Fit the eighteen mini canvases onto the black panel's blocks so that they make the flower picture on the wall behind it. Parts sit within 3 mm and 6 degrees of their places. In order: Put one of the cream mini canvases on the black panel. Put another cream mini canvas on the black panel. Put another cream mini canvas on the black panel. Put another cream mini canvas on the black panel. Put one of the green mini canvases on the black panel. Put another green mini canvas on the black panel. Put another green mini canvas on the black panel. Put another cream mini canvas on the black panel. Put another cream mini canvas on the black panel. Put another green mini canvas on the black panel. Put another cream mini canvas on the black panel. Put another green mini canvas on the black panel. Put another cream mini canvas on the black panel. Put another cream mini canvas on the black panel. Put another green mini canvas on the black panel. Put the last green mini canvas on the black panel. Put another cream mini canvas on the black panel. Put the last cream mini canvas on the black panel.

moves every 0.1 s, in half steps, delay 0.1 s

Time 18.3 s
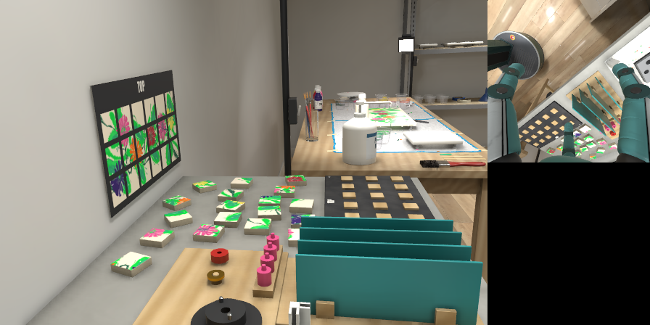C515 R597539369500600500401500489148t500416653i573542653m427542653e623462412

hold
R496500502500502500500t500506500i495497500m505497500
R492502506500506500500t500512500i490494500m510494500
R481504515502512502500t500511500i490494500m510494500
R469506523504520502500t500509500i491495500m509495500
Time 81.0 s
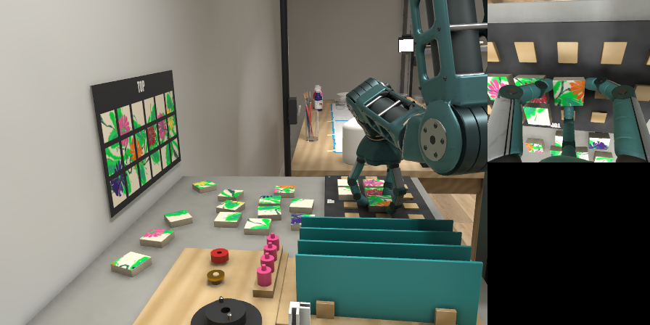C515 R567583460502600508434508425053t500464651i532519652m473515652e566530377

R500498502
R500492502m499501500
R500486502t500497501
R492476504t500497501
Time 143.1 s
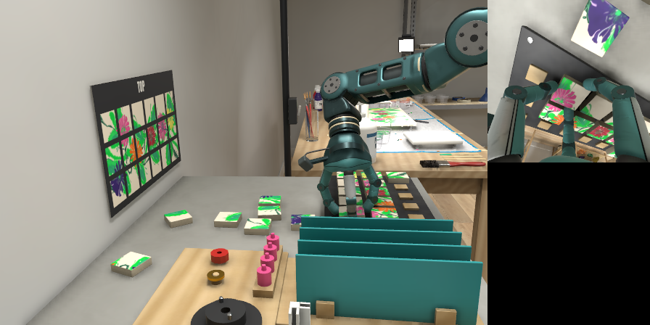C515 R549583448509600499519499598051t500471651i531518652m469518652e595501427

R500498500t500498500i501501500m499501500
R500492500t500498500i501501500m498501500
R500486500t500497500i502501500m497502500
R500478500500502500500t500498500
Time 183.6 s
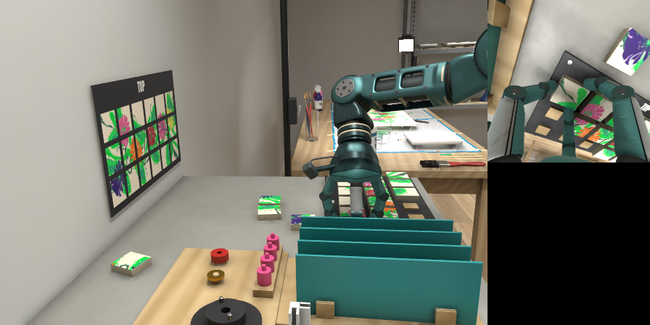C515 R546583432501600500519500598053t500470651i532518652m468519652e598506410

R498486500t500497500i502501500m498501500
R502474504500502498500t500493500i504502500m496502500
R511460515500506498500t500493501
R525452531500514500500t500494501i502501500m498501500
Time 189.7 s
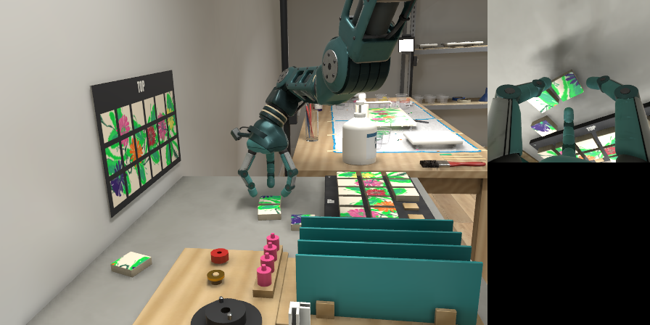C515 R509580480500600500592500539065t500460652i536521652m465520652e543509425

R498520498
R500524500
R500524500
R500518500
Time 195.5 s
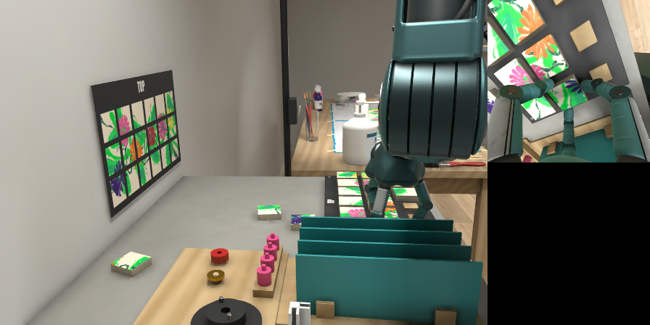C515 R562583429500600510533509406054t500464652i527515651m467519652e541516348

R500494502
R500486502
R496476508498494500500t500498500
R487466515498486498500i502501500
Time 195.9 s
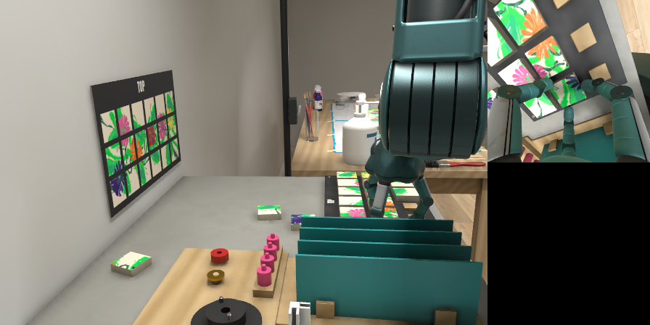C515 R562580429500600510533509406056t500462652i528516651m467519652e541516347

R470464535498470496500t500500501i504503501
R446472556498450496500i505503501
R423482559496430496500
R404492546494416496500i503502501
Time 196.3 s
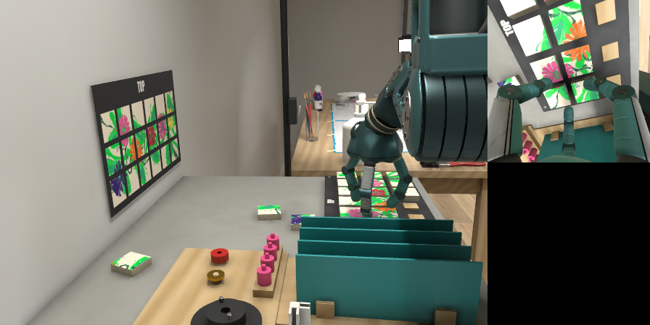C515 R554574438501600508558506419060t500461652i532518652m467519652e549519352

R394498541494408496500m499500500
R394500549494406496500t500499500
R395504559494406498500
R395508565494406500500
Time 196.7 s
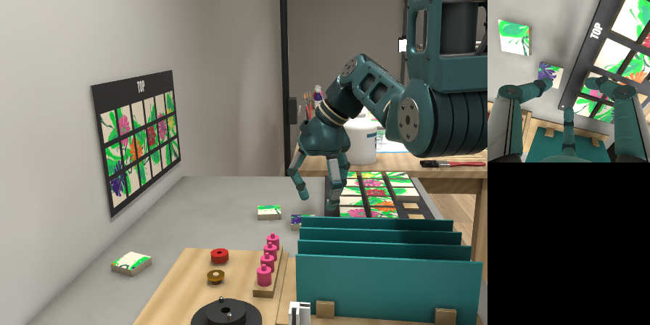C515 R532573448501600504596500473062t500461653i534520653m466520652e556523372

R403516562494412500500
R413524556496420502500
R432526543496438502500
R455518526498460502500
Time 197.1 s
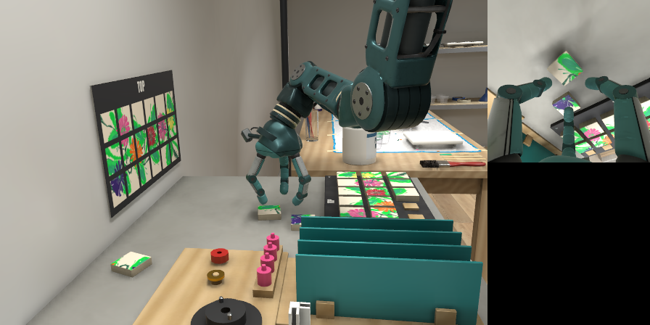C515 R513578461501600501594499534062t500460653i534520653m466520652e550520400

R475510513500478502500
R492506504
hold
R502502500500500500500
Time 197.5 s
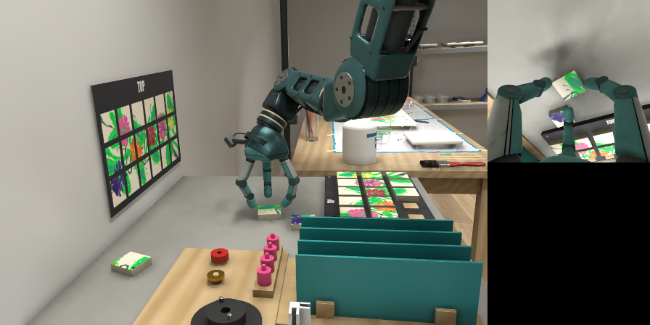C515 R508580464500600500588500547062t500460653i534520653m466520652e545517410

hold
hold
hold
hold
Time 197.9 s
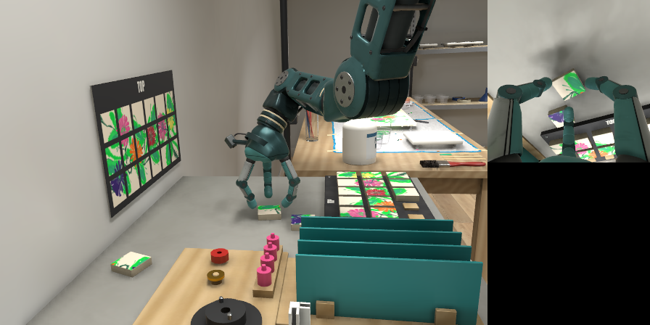C515 R508580464500600500588500547062t500460653i534520653m466520652e545517410

hold
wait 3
R498510502t500499500i502501500m499501500
R498520504
R500524504
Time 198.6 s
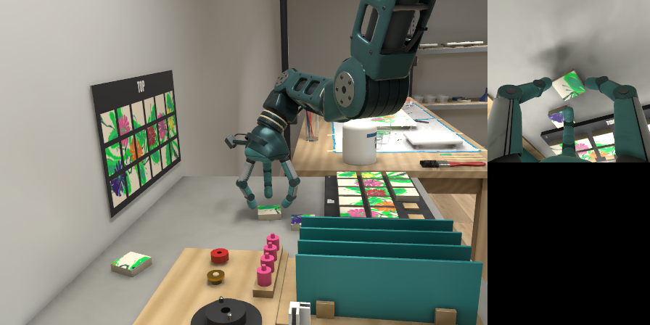C515 R508581464500600500588500547063t500460653i534520653m466520652e545517410

R500522502
R500518502
R500512500
hold
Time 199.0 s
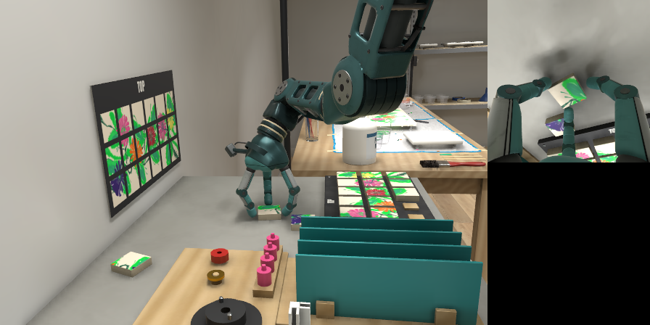C515 R508585464500600500588500547065t500460653i536521653m465520652e545516411

hold
R500500500498500500500
hold
hold
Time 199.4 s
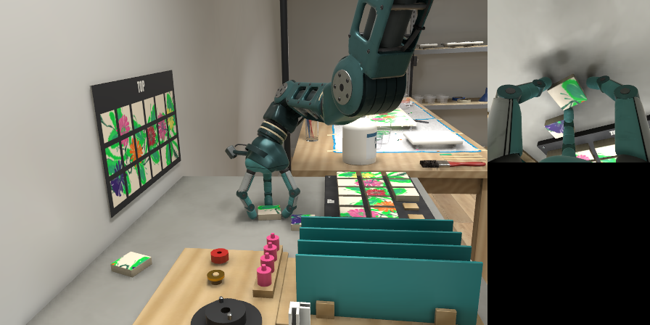C515 R508586464500600500588500547065t500460653i536521653m465520652e545516411

Rt500503500i497499500m502499500
Rt500505500i496497500m504498500
Rt500505500
Rt500505500i496497500m504498500
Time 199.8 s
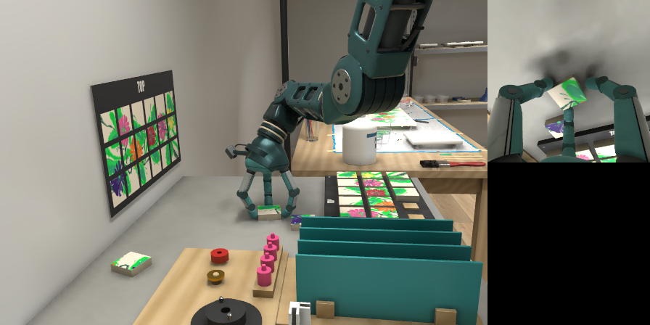C515 R508586464500600499588500547059t500463653i533519653m467519652e545516412

Rt500501500i499499500m501500500
Rt500505498i494497498m507496498
Rt500510497i488493496m514492496
Rt500514495i484491494m518490493
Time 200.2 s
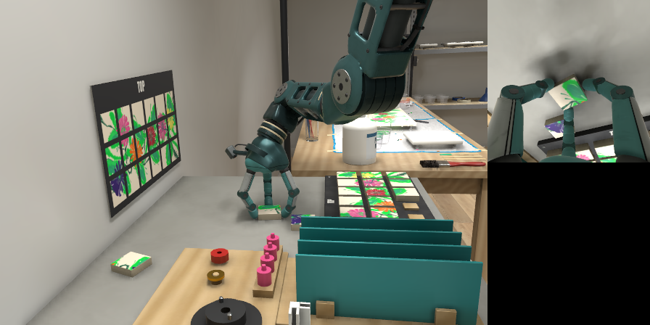C515 R508586464500600499588500547054t500465652i528516652m468519652e545516412

R500498500i488493496m517490494
R500490500i490494496
R500478500t500513496
R508464498500492500500
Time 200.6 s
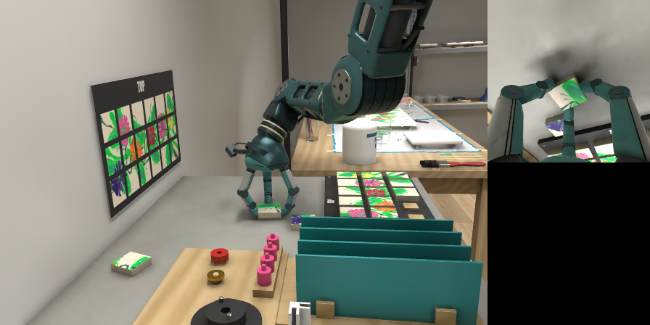C515 R508585464500600500588500547050t500465652i525514651m469518652e545516412

R518454497502480500500
R536456498506462502500
R552466494512450503500
R566474491536448504500
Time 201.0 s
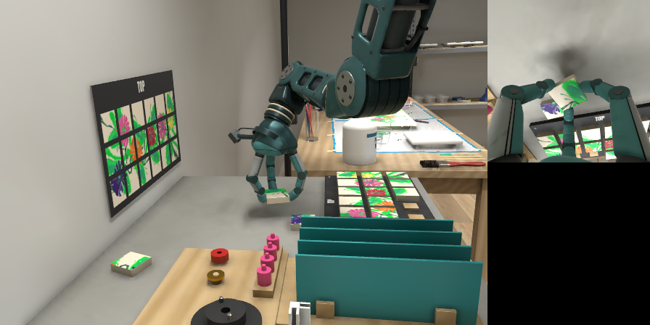C515 R513576464499600503577499564050t500465652i525514651m469518652e546517410

R575478487560452505500
R575478483566444495500
R571478485563432481500
R562484491550422466500
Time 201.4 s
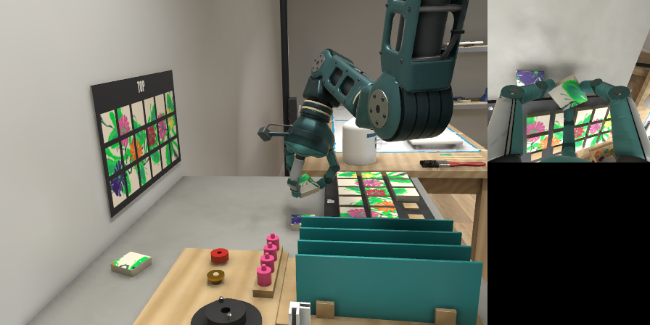C515 R529571462491591541546468583050t500465652i525514651m469518652e553522392

R556492494538420456500m516489494
R552498498524418449500m516489494
R552502500512416444500m516489494
R554504498498416444500m516489494
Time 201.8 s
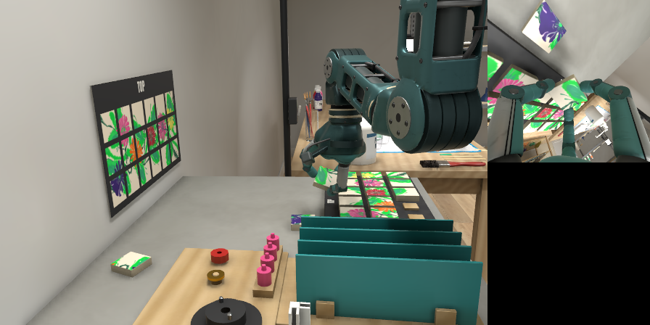C515 R541569461488582555480443580050t500465652i525514651m469518652e556523379

R554506498486418443500m516489494
R558512501474424447500m516489494
R564516503462428452500m516489494
R572516503448436464500m516488494
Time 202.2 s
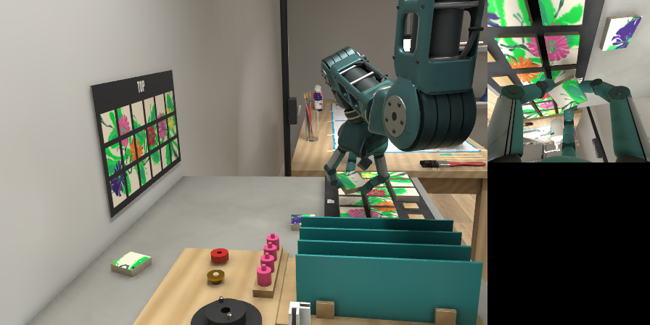C515 R553571459493592538422472555050t500465652i525514651m469518652e555523382

R576514503441442475500m516488494
R580510500455436484500i490495496m516488494
R580508496476426491500m516488494
R572510493492424496500m516488494
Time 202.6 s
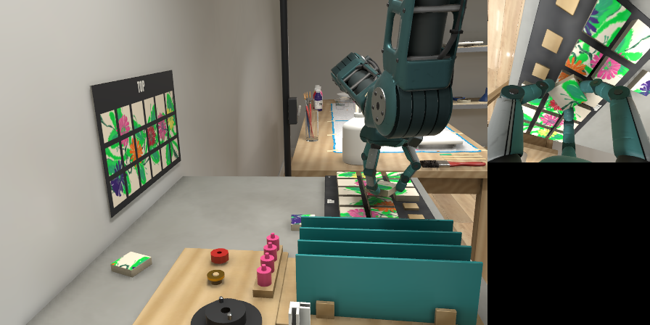C515 R570574458499600502401499517050t500465652i525514651m469518652e555522394

R562512493500430498500m516488494
R544512496502446498500m516488494
R528508499502466498500m516488494
R512506503502484500500m515488494
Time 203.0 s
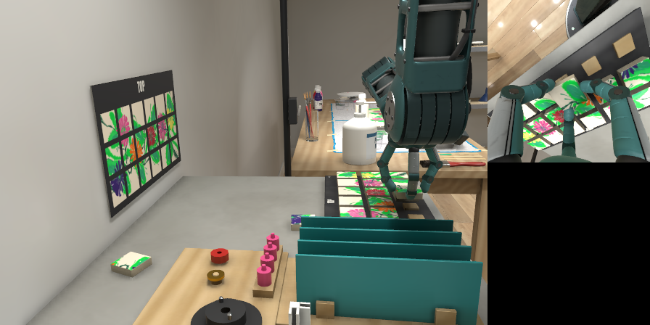C515 R582576456500600499404500472050t500465652i525514651m469518652e557523387

R504506504i490495497m515488494
Ri490495497m515487494
R500500498500500498500i490495497m515487494
Ri490495496m515487494
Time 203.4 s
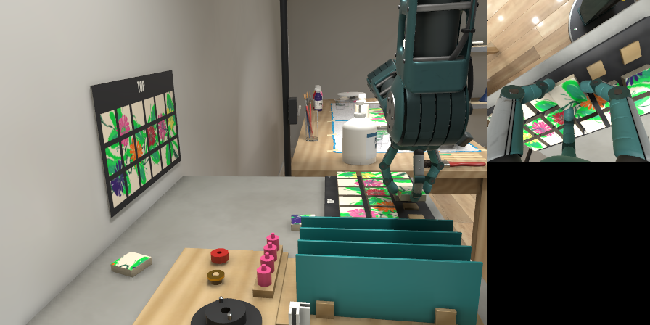C515 R583577457500600500405500468050t500465652i525514651m469518652e557523386

R498500500500500500500i490495496m515487494
Ri490495496m515487494
R502508502502498506500i490495496m515487493
R504518500503498512500i491495496m515487493
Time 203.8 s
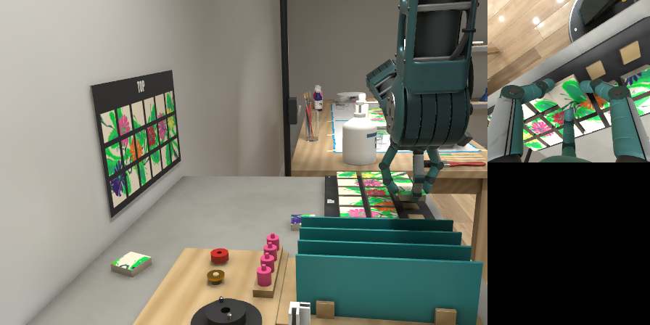C515 R583577457500600500405500468050t500465652i525514651m469518652e557523386

R504520500503500512500m515487493
R502518500504500510500m515487494
R502512500i491496497m515487494
R500510500i491496497m515487494
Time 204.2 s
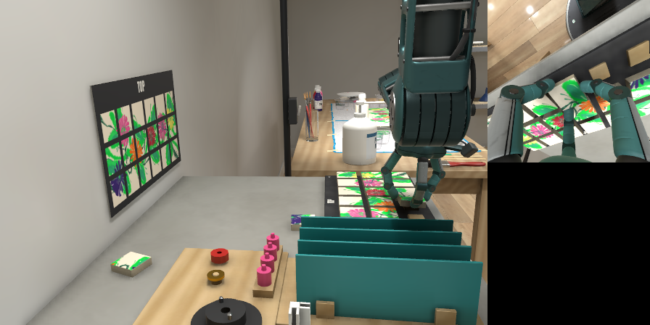C515 R583581457491600503406493467050t500465652i525514651m469518652e557523385

R500508500m515487494
R500506500m514487494
Ri491496497m514487495
Ri491496497m514487495
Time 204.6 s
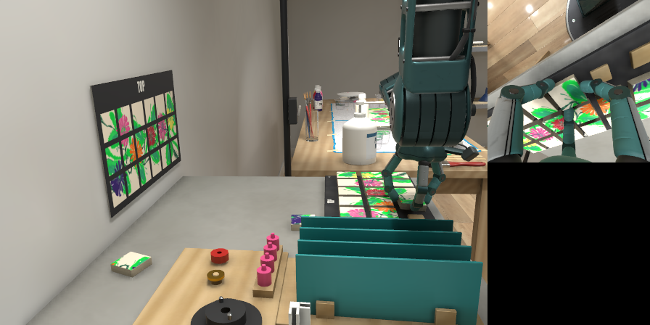C515 R583583457491600503406493467050t500465652i525515651m469518652e557523385

Ri491496497m514487494
Ri491496497m514487494
Ri491496497m514487494
Rt500511497i493497498m512490496
Rt500504499i497499499m504496499
R500500500t500499500i501500500m499500500
Rt500499500
R500498500t500499500i501501500m498501500
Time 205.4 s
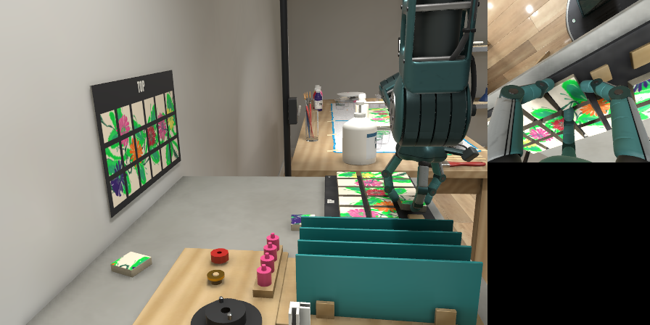C515 R583583457491600503406493467052t500464652i526515651m468518652e557523385

R500490500t500499500i502501500m498501500
R498482500m498501500
R488470497500496500500m498501500
R472462491500492500500
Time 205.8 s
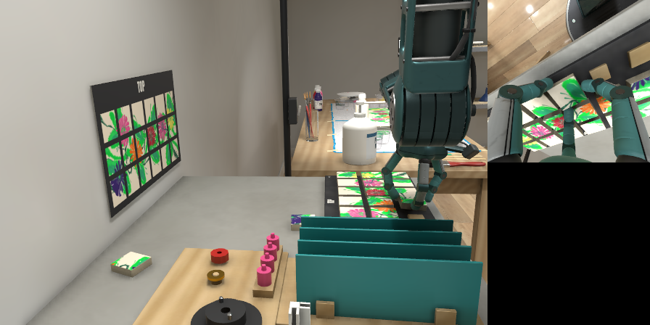C515 R583581457491600503406493467056t500462652i528516651m467519652e557523385

R445466482500486500500i503502500
R415476472502478498500t500499500i504502501m501500501
R391486465502472498500i504502501
R378494461502468498500i503502501
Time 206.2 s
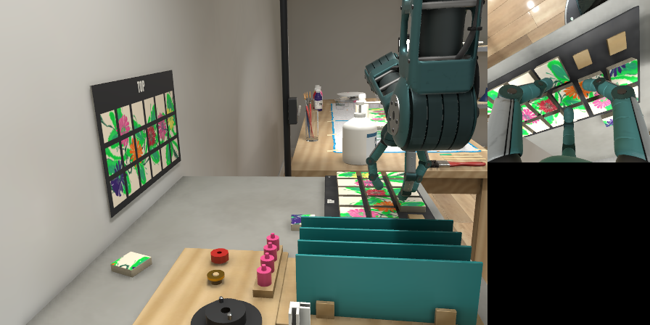C515 R572574453492600503410494457058t500462652i530517651m466520652e556523379

R372500458500468498500
R372502458500468498500
R370500460500466500500
R370500460500466500500
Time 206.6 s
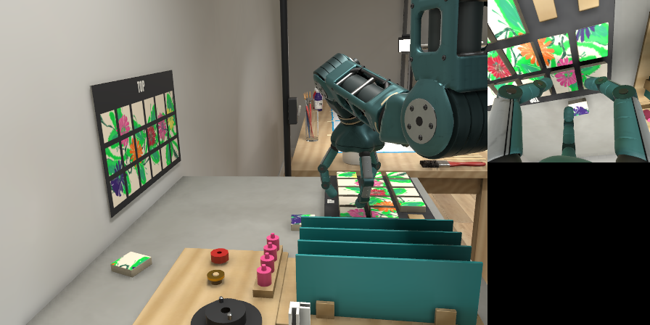C515 R546573445495600502422497437060t500461652i533519652m467519653e559523372

R370500460500466500500
R370500458500466500500
R368500458500468500500
R368500460500468500500
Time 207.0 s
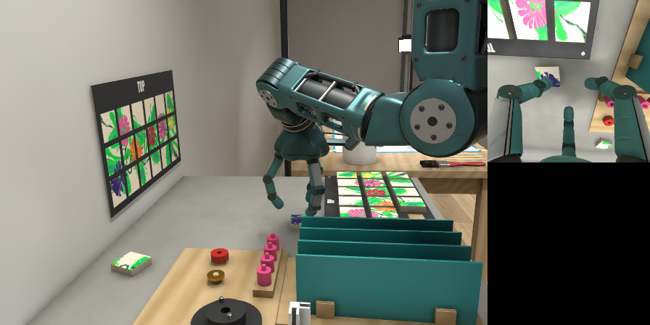C515 R518573436496600502440499420060t500461652i533519652m467519653e558523377

R368500460500466500500
R368500460498466498500
R368500458498466498500
R368500458498466500500
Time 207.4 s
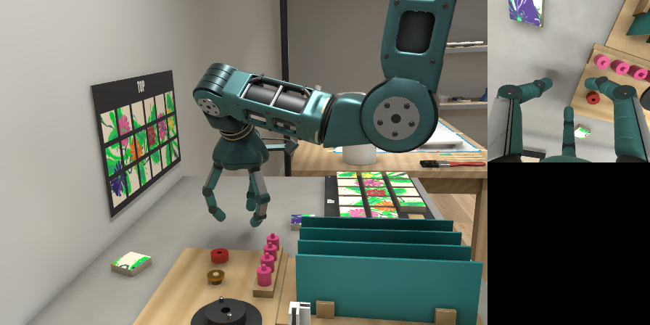C515 R490573428498600501461500408060t500461652i533519652m467519653e545522384

R370504458500468500500
R370508460500468500500
R382518463500470500500
R397524467498474500500
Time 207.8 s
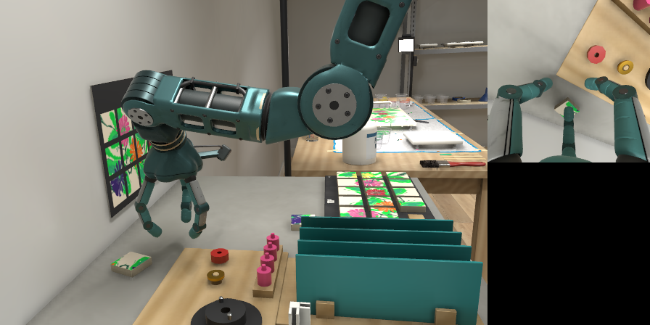C515 R462574419499600501485501401060t500461652i533519652m467519653e525517387

R427524477498480500500
R455516486500488500500
R478510493500494502500
R494504500
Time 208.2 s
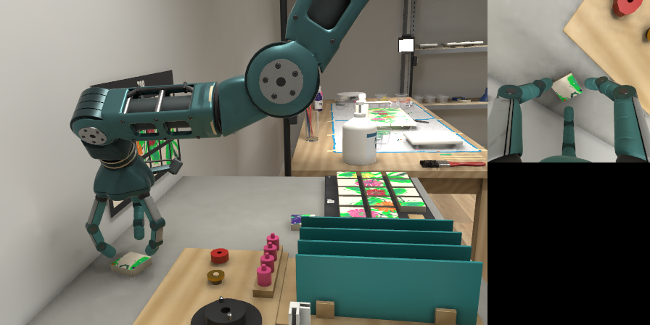C515 R446579414500600500500500400060t500461652i533519652m467519653e510509386

hold
hold
hold
R500512502t500498500i502501500m498501500
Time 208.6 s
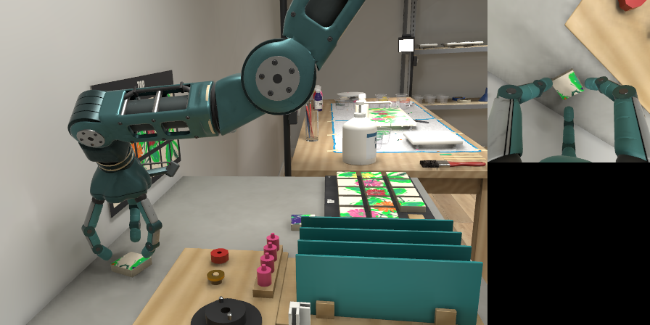C515 R445579414499600500501500400060t500461652i533519652m467519653e509509386

R502522502
R502526502500502500500
R502526502
R500520502
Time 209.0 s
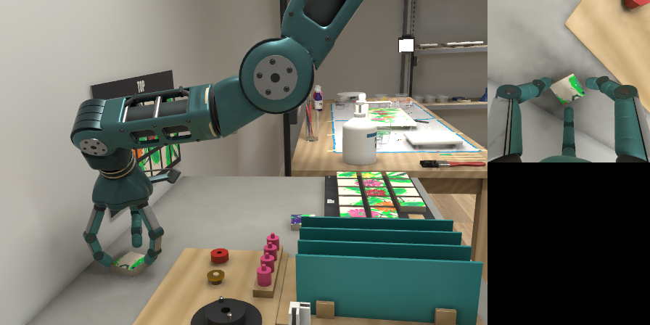C515 R445583414500600500500500400064t500460652i535520652m465520653e509509387

R500512502
R500506500
hold
hold
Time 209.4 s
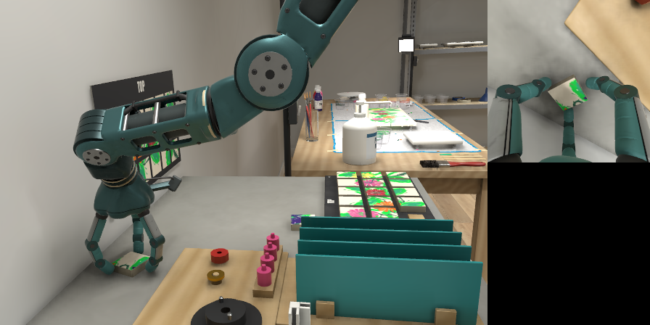C515 R445586414499600500500500400064t500459652i535520652m465520653e507508387

hold
Rt500505500i496498500m505497500
hold
Rt500505500
Rt500499500i496498500m501500500
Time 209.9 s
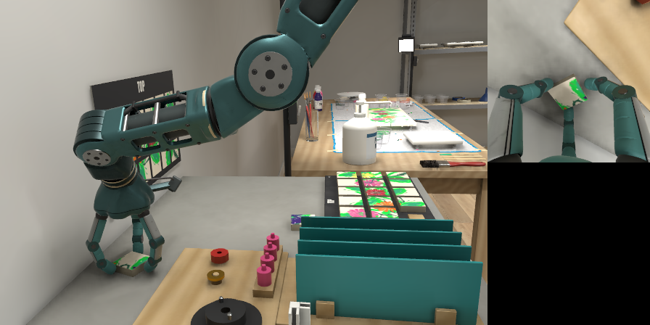C515 R445586414499600500500500400057t500463653i532518652m468519653e507508387

Rt500503500i498499500m504498499
Rt500508498i492495498m511494497
Rt500514496i487492495m517490494
Rt500514495i486492494m518490493
R500494500i489494496
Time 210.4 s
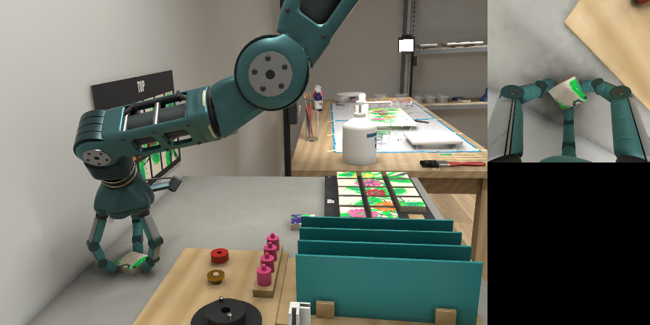C515 R445586414499600500500500400051t500464652i526515651m469518653e507508387

R500484500
R508472502500502498500
R518460505500504498500
R540454508500510500500
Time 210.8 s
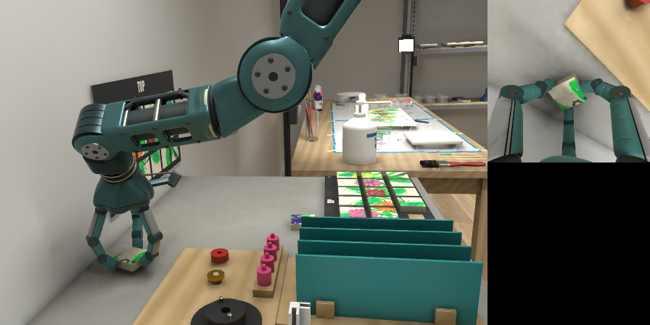C515 R446583414500600500499500400050t500465652i526515651m470518652e509509387

R567460513500518500500
R593472520500524500500
R613484525500530500500
R625492525500534498500
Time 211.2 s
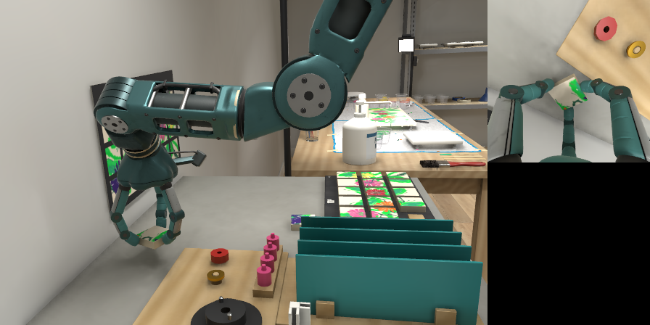C515 R459575417499600500487500401050t500465652i526515651m470518652e522516386

R629496526500534498500i491494497m516489494
R627498528500534498500m516489494
R625500529500534498500m516489494
R625500529500534500500m516489493
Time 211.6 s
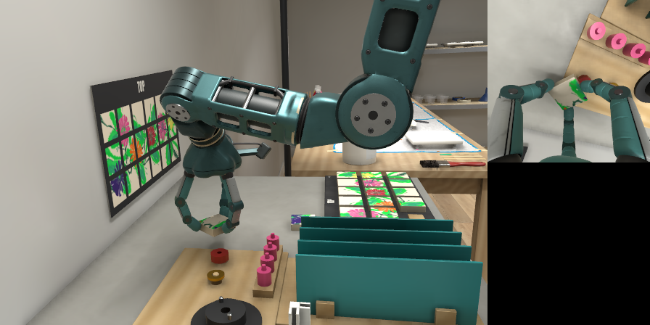C515 R486573422499600500463500407050t500465652i526515651m470518652e542522384

R627500530500534500500m516489493
R629500528500534498500m516488493
R627502524500532498500m516488494
R627502524500532498500m516488494
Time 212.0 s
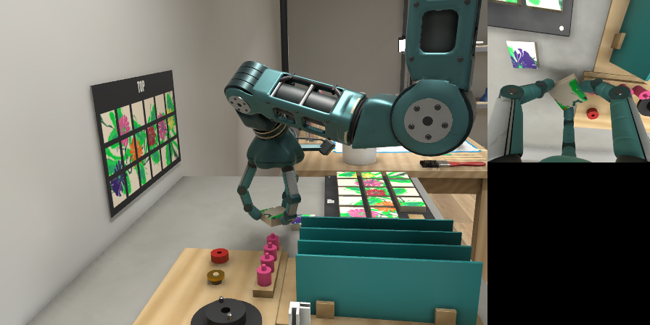C515 R513573428499600500441499419050t500465652i526515651m470517652e558523378

R627500526502534498500m516488494
R625500527502534498500m516488494
R625502527500534498500m516488494
R627504528500534498500m515488494
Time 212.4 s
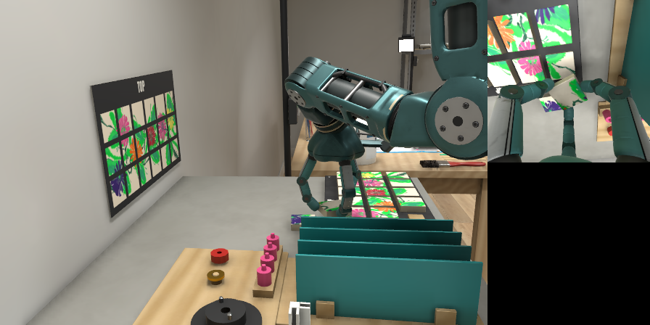C515 R540573433499600500423499436050t500465652i526515651m470517652e564522367

R627506530502532496500m515488494
R619510527502530496500m515488494
R607512525500528496500i491494496m515488494
R583514520500522498500i491494496m515487494
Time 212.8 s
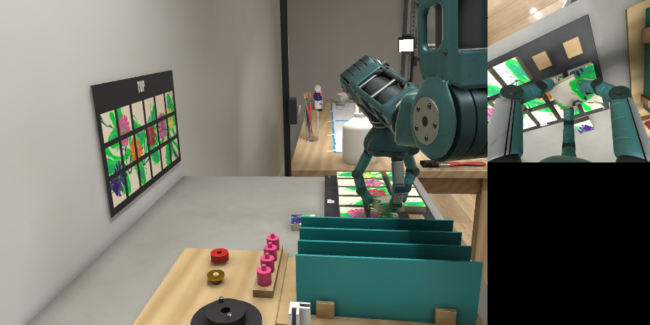C515 R567574438499600500410499457050t500465652i526515651m470517652e557522365

R555510516500514498500i491494497m515487494
R530506509i491494497m515487494
R512504505502502498500i491494497m515487494
Ri491494497m515487494
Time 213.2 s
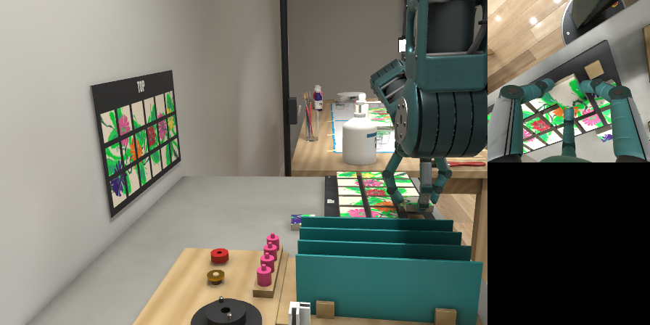C515 R580577441499600500405499467050t500465652i526515651m470517652e554523370

R500502500500500498500i491494496m515487494
Ri491494496m515487494
Ri491494496m515487494
Ri491494497m515487494
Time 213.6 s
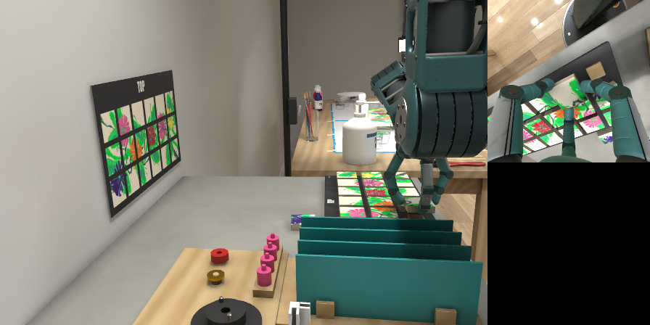C515 R580577441500600500405500468050t500465652i526515651m470517652e554523370

R500504502502500504500t500514496i491494497m515486494
R500514502504500508500i491494497m515486494
R500520502504500510500i491494497m515486494
R500518502504500510500i491494497m515486494
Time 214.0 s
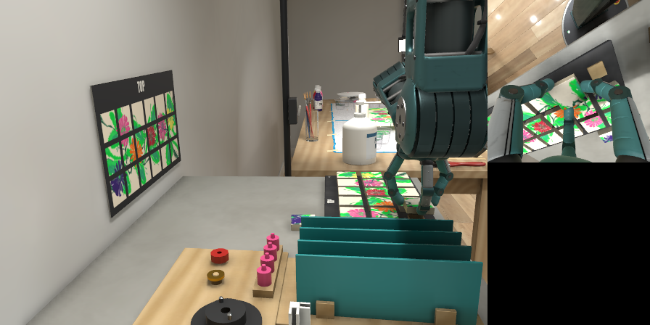C515 R580578441497600501405498468050t500465652i526515651m470517652e554523370

R500516502504500508500i491494497m515486494
R500514500i491494497m515486494
R500508498i491494497m515486494
R500506498i492494497m514486494
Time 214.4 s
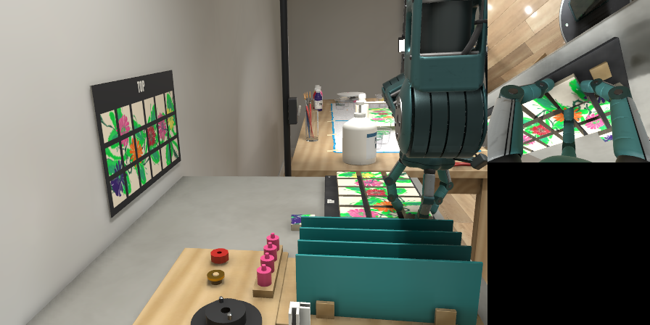C515 R580582442492600504406493467050t500465652i526515651m470517652e554523370

R500506500i492494497m514486494
Ri492494497m514486494
R498504500i492494497m514486494
Rt500513496i492494497m514486494
